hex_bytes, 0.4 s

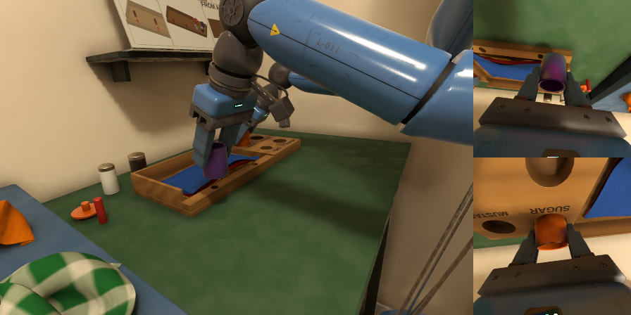R 0 195 761, -54 79 28, -46 -1 -89, 52. L -51 134 417, -31 90 29, -67 0 -74, 45. Base. Camera 249, -2 33 94, 100 6 0

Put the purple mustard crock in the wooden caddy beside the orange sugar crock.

7FD7FE7E18098017F48D08008008008008008009E0800800800
